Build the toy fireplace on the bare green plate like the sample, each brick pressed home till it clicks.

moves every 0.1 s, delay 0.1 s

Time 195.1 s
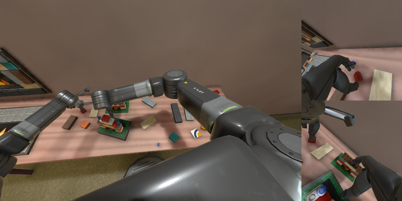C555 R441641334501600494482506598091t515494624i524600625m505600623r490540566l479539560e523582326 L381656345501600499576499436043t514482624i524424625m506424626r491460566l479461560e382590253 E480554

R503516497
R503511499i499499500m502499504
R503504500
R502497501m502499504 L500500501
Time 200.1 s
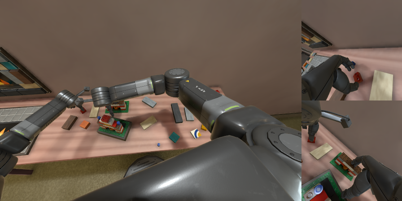C555 R443637333502600491481509598090t515494624i523600625m507599627r490540566l479539560e526580327 L380657345501600499576499435043t514482624i524424625m506424626r491460566l479461560e383590253 E480554

R520496504
R516499503
R510500502
hold
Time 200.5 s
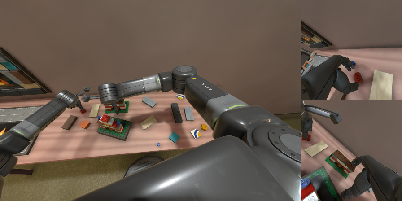C555 R450635335501600491481509598090t515494624i524600625m506600625r490540566l479539560e533579329 L380656345501600499576499435043t514482624i524424625m506424626r491460566l479461560e383590253 E480554

R502499500
hold
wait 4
R501499499 L502498498
L502497498
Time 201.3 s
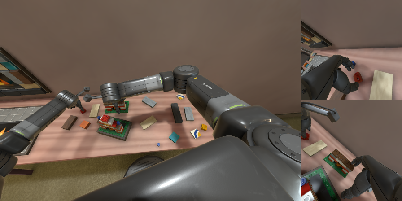C555 R451635336501600491481510598090t515494624i524600625m506600625r490540566l479539560e534579329 L380657345501600499576499435043t514482624i524424625m506424626r491460566l479461560e383590253 E480554

hold
hold
hold
L501502499501501501500
L502506498501502501500
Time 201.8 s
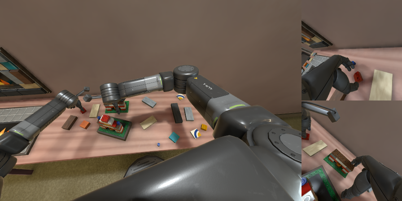C555 R451635335501600491481510598090t515494624i524600625m506600625r490540566l479539560e534579329 L380656344501600499576499435043t514482624i524424625m506424626r491460566l479461560e383590252 E480554

L502511497
L501514498t501497500i500503500m500503500
L501513499500501500500t501495500i500505500m500505500
L501510500t500495500i500505500m500505500
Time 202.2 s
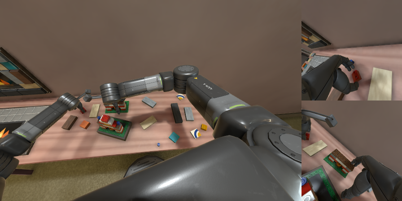C555 R451635335501600491481510598090t515494624i524600625m506600625r490540566l479539560e534579329 L381661344500600500575500434042t515482624i524425625m506425626r491460566l479461560e383592252 E480554

L501506500t500496500i500505500m500506500
L501503499t500496500i500505500m500506500
L501500499t500496500i500505500m500506500
Lt500499500i500501500m500501500
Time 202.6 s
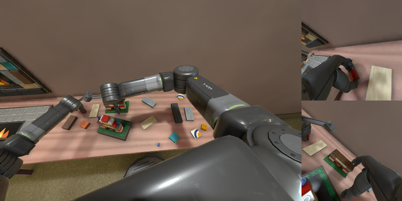C555 R451635335501600491481510598090t515494624i524600625m506600625r490540566l479539560e534579329 L380664344500600500575500433030t515477624i524432625m506432626r491460566l479461560e384594252 E480554

Lt501492498i499503499m500504498r499500499l500500499
Lt501483496i499507498m500508497r500500497l500500497
Rt500504500i500497500m500497500 L502497500t502478494i499510497m500510496r500500497
R503500499500501500500t500510500i500491500m500491500 L503489500501501500500t502480494r500500497l501500497
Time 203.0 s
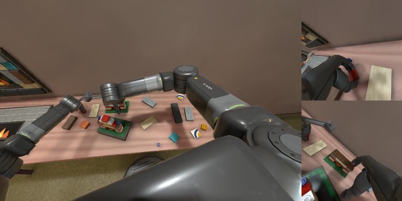C555 R451635335501600491481510598090t515494624i523600625m506599625r490540566l479539560e534579329 L381664344500600500575500433027t515475624i523433625m506433626r490460564l479460558e385594252 E480554

R507500499500502500500t500513500i500488500m500488500 L506480500501502500500t502479494i499511497m499512496r500500497
R515501497500506500500t500513500i500488500m500488500 L513473500500506501500r500500497l500500498
R523502496500511500500t500513500i500488500m500488500 L523470501500510501500r500500497l500500498e492487500
R532503494500515500500t500505500i500493500 L532470502500514500500
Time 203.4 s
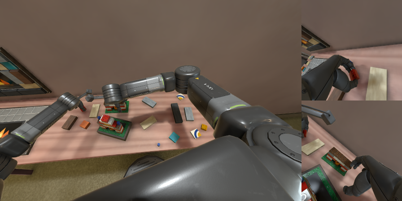C555 R455636335501600490488510599061t515510624i523585625m506585625r490540566l479539560e536579329 L384656344499600501570501429026t515475624i524433625m506434626r490460561l479460555e383592251 E480554

R538503493500517499500t500506500i500498500m500498500r500500499l500500499e518496504 L538471502500517500500t501479494r500499497l500499498
R540504493500518499500t500499500i500498500m500499500r501500500l500499500e516487506 L540473502499518500500
R540504493500519499500t500503500i500495500m500496500e516482507 L540474503500518500500
R541505493499520499500t500505500i500497500m500496500r500500499e516482506 L541476503500518499500r499499499l500499498
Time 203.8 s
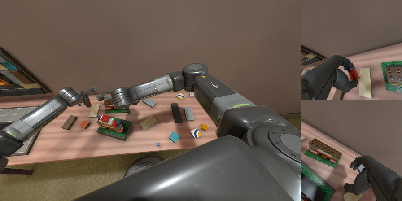C555 R470638332499600491513509599050t515515624i523580625m506580625r490540566l479539559e543578331 L400644346499600500551501414026t515475624i524433625m506434626r491460558l479459553e380587252 E480554

R541505493499520498500t501514498i500494499m500493498r499500497l500501498e516484505 L541479503500518499500
R541505493500519498500t500501500i500499500m500499500r499500500l500501500e515484504 L541482503500519500500
R541505492500519498500e516490502 L540486502500519500500r500499499
R542505493500520499500r500500502l500500501e519489502 L539491502500518500500
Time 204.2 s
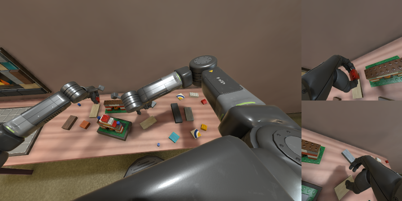C555 R487640330498600491541509591038t515522624i523575625m506575625r490540565l479539559e550571333 L417637347500600501526501403026t515475624i524433625m506434626r490459557l478458551e381584255 E480554

R541506492500519499500e520491501 L535497502500515500500
R540505493500519499500e519490500 L527502502500511499500
R540506492500519498500e521494499 L518506501500508499500
R540506493500519498500e523501496 L509509499
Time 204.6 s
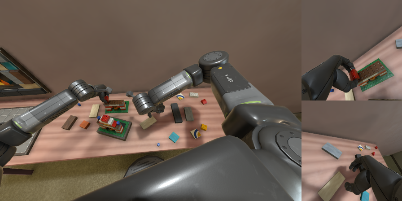C555 R504643327496600492565508576043t515518624i523576625m506576625r490540566l478539559e558567333 L429636348500600501506501400026t515475624i524433625m506434626r490458556l478458551e383584259 E480554

R541506492500520498500e529505494 L503509499
R541506492500520499500e530505492 L500505499
R540507492500519499500
R540506492500519499500
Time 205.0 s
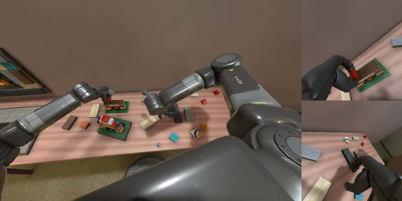C555 R522646324496600493584507554043t515518624i523576625m506576625r490540566l478539559e570568331 L431640348501600501504501400026t515475624i524433625m506434626r490458556l478458551e384585260 E480554

R540505492500519498500 L500499499
R540506492501520498500
R540506493501519498500
R540506492501519498500
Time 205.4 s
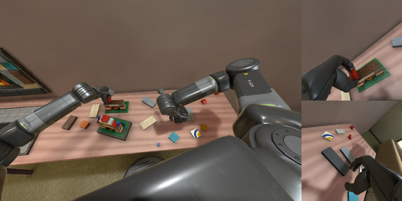C555 R538649321496600495596505528043t515518624i523576625m506576625r490540566l478539559e583569326 L431640348501600501504501400026t515475624i524433625m506434626r490458556l478458551e384585260 E480554

R540506492501520499500
R540505492501520499500
R540505492501519498500
R540505493501519498500
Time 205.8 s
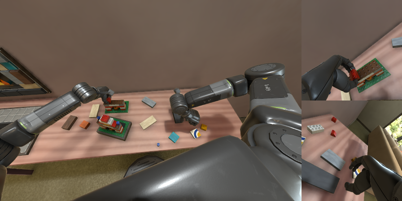C555 R555652318497600497600503500043t515518624i523576625m506576625r490540566l478539559e597568318 L431640348501600501504501400026t515475624i524433625m506434626r490458556l478458551e384585260 E480554

R540505492501519498500
R538504492501519499500
R537504492501518498500
R533503493501516498500
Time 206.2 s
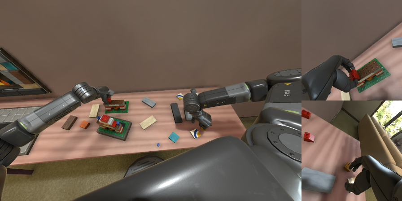C555 R572654315498600499596501472043t515518624i523576625m506576625r490540566l478539559e609566308 L431640348501600501504501400026t515475624i524433625m506434626r490458556l478458551e384586260 E480554

R526503494501513499500 L499499499
R516502497500508499500
R507501498500504499500
R502500499
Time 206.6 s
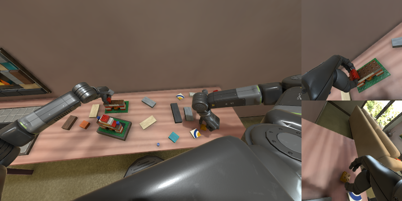C555 R582656314500600500590500457043t515518624i523576625m506576625r490540566l478539559e615563301 L431639348500600501504501400026t515475624i524433625m506434626r490458556l478458551e384585260 E480554

L499499499500501500500
hold
hold
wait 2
R498499499 L499500499
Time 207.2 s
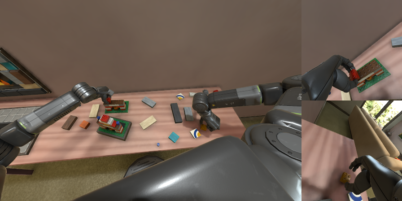C555 R582656314501600500590499457043t515518624i523576625m506576625r490540566l478539559e615563300 L431639348500600501503501400026t515475624i524433625m506434626r490458556l478458551e384585260 E480554

R497499499 L498500499
hold
hold
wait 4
R499501499500499501500 L499500499
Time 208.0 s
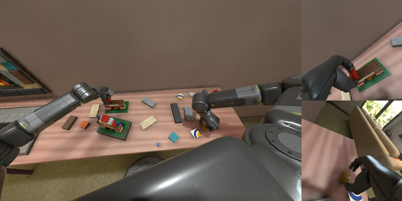C555 R582656314501600500590499457043t515518624i523576625m506576625r490540566l478539559e615564301 L430640348500600501503501400026t515475624i524433625m506434626r490458556l478458551e384585260 E480554

R499505499500497501500 L499501499500501500500
R500509499 L499502499
R500511499500498500500t500503500i500497500m500498500 L499503499
R500510499t500505500i500495500m500495500 L499502499
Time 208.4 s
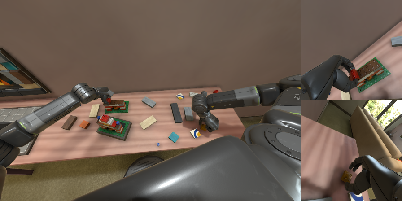C555 R582659314500600500591500459043t515518624i523576625m506576625r490540566l478539559e614564301 L430641348500600500502500400026t515475624i524433625m506434626r490458556l478458551e384586260 E480554

R500508499t500505500i500495500 L499501499
R499505499t500504500i500495500m500495500
R499502499t500504500i500495500m500495500 L499500499
R499500499t500504500i500495500m500495500
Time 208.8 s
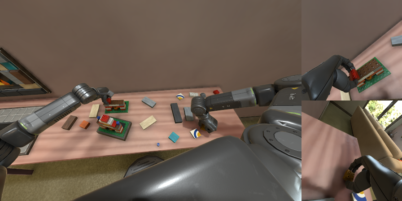C555 R582663314500600500592500460031t515524624i523569625m506570625r490540566l478539559e613566303 L430641348500600500502500400026t515475624i524433625m506434626r490458556l478458551e384586259 E480554

Rt500499500i500499500m501500500
Rt501508498i500497499m500497499r500500499l501500499
Rt501516496i499493498m500494498r500500497l501500497
Rt502522493i499490497m499491496
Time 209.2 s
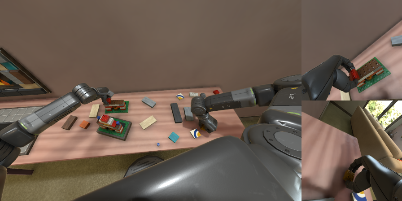C555 R582663314500600500592500460028t515525624i524568625m506568625r490540565l479539559e613566303 L430641348500600500502500400026t515475624i524433625m506434626r490458556l478458551e384586259 E480554

Rt502520494r500500497l501500497
Rt502520494i499489497m500490496r500500497
Rl500500498
Rm500490497r500500497l500500498
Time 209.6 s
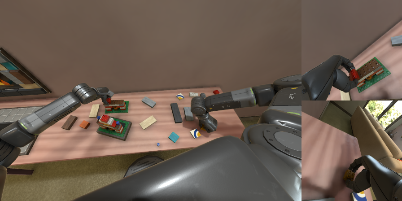C555 R582663314500600500592500460026t515526624i524567625m506568625r490540561l479539555e613566303 L430641348500600500502500400026t515475624i524433625m506434626r490458556l478458551e384586259 E480554

hold
Rr500501497l500501498
Lt501477493i498512497m500512495r500499499
L499501499t501475492m500513495
Rr500501499l500501498 L499503499
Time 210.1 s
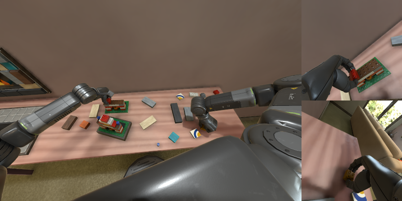C555 R582663314500600500592500460026t515526624i524567625m507568625r490540558l478540553e613566303 L430641348500600500502500400026t515475624i524433625m506434626r490458556l478458551e384586259 E480554

L499506499
L499509499
Rr500501499 L499510499
L499509499
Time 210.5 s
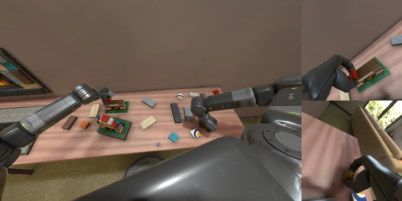C555 R582663314500600500592500460026t515526624i524567625m507568625r490541557l478541551e613566303 L430642349500600501502501400026t515475624i523434625m506434625r490457556l478458551e384587260 E480554

L499509499
hold
hold
R498492501 L499504498t500487497i499506499m500506498
R497484501500499500500 L499499498t500499500i500499500m500500501
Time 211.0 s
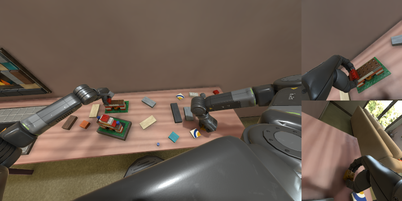C555 R582663314500600500592500460026t515526624i524567625m507568625r490542556l478541551e612566303 L430642349500600501503501400026t515475624i523434625m506434625r490457556l478458551e384587260 E480554

R490479503500496500500 L499499499t500501500m500499500
R481478504500493500500 L499498499t500502500i500499500m500499500
R468479506500488500500 L499491499t500502500i500498500m500498499
R458481509501484500500 L497483499t500502500i500497500m500498500
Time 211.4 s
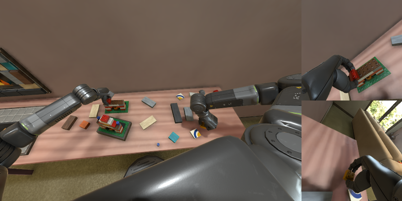C555 R578655315499600500594500465026t515526624i524567625m507568625r490542556l478541551e613565303 L430642348500600500502500400030t515477624i523432625m506432626r490457556l478458551e384587259 E480554

R452483511501481500500 L492478501500499500500t500504500i500495500m500494500r500500503l500501503
R450485512500480500500e464505533 L486479501500498500500t500499500i500501500m499500500r500502511l501503509
R450487511500480500500 L474484503500496500500t501493499i500504499m500504499r500502509l501502507
R450488511500480500500e458500531 L463491504500494500500t500497500i500502500m500503500r500501506l500501505
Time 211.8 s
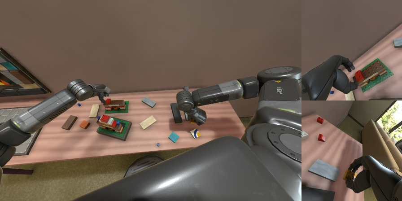C555 R559648319499600500600501491026t515526624i524567625m507568625r490542556l478541551e602567314 L427635348500600500504500400037t515480624i523428626m506428625r490459560l478460555e382583259 E480554

R450488510500480500500e455492531 L454500505500492500500t500495500i500502500m500502500l500500501
R451488510500480500500e450485529 L451507505500492500500t500491498i500505499m500504499r500500498l500499499
R450489511500480501500e451485524 L449513505500491500500t500500501i501500500m500499500r500500501l501500500
R451490510500480501500e452485519 L450516505501491500500t500503500r500500501l500500501
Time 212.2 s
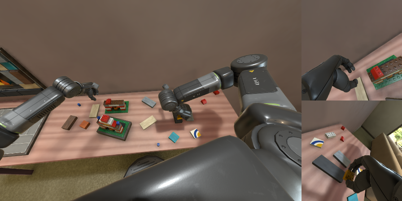C555 R538644324500600500598500520026t515526624i524567625m507568625r490542556l478541551e582564327 L409634351500600500514500401024t515472624i523433625m506433625r490459565l479461559e379581255 E480554

R452490511500480500500e452485515 L450519505501491500500t500505501i500497501
R452490511500480500500e455487511 L451522505500492500500
R451490511500480501500t503520494r499501499e458490507 L451522505500492501500
R452492511500480501500 L454523505500492501500
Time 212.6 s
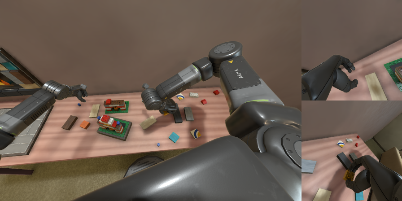C555 R518640329500600499588501548026t515526624i524567625m507568625r490542556l478541551e562559334 L388643353501600500527500404029t515475624i524431626m506431625r490460566l478461560e379582253 E480554

R452491511500481501500 L461520505501493501500
R452492511500480501500 L469520503500494500500
R452492511500480501500 L482515501
R452492511501480501500 L492510500
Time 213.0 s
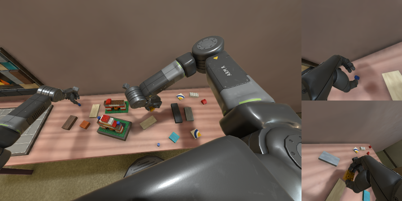C555 R497637334500600498570501571026t516526624i524567625m507567625r490543556l478541551e547556335 L371652355501600500536500407030t515475624i524431626m506431625r490459566l478461560e382585256 E480554

R452493511501480501500 L499505500501499501500
R452493511500480501500e473499496 L500502500
R453494511500480501500e474502495 Le501498503
R453495511500480501500
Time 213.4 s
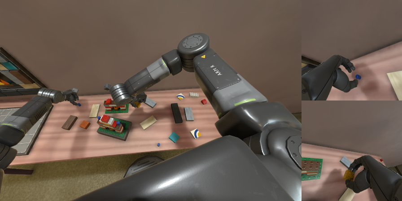C555 R476634339500600498547502588026t516526624i524567625m507567625r490543556l478541551e534553333 L369656356500600500538500408030t515475624i524431626m506431625r490459566l478461560e383586257 E480554

R452496512501480501500
R453499512501480501500
R453500511500480501500
R457502510500482501500
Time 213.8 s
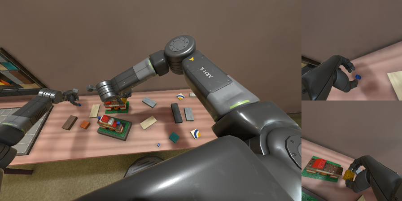C555 R455633344500600498519502598026t516526624i524567625m507567625r490543556l478541551e523554330 L369656356500600500538500408030t515475624i524431626m506431625r490459566l478461560e383586257 E480554

R466505508500486501500
R477508505500490501500e488515494
R489510502e496519497
R498509500501498501500e501516499
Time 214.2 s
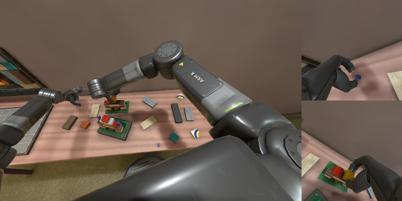C555 R440635347500600498497502600026t516526624i524567625m507567625r490543556l478541551e515557327 L369656356500600500538500408030t515475624i524431626m506431625r490459566l478461560e384586257 E480554

R501505500e501512499
Re501509499
hold
R502500499
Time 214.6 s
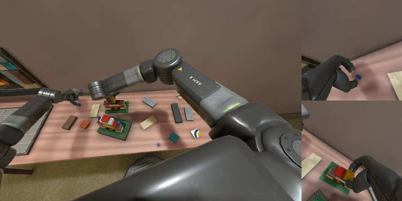C555 R439638348500600499495501600026t516526624i524567625m507567625r490543556l478541551e515563327 L369656356500600500538500408030t515475624i524431626m506431625r490459566l478461560e383586257 E480554

hold
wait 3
R502499500 L502498499
R503499500 L503498499
hold
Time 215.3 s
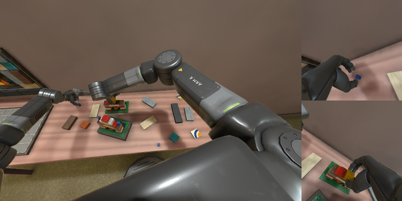C555 R439638348500600499496501600026t516526624i524567625m507567625r490543556l478541551e516563327 L369656356500600500538500408030t515475624i524431626m506431625r490459566l478461560e383586257 E480554

hold
hold
Rt501520494
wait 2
R501500500500499500500 L501501500
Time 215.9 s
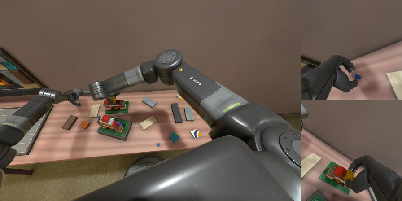C555 R439638348500600499496501600026t516526624i524567625m507567625r490543556l478541551e516563327 L369656356500600500538500408030t515475624i524431626m506431625r490459566l478461560e383586257 E480554

R500501500500498500500 L501504500
R499503500 L502509499
R500503499 L502511499t500496500i500504500m500503500
R501502499 L502511499t500494500i500506500m500505500
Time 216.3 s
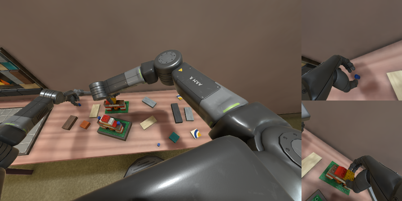C555 R439639348500600499494501600026t516526624i524567625m507567625r490543556l478541551e516564327 L369658356500600500538500408030t515475624i524431626m506431625r490459566l478461560e384587258 E480554

R501501499 L501508499t500494500i500506500m500505500
L501504499t500495500i500506500m500505500
L501501500t500496500m500505500
Lt500495499i500504499m500502499
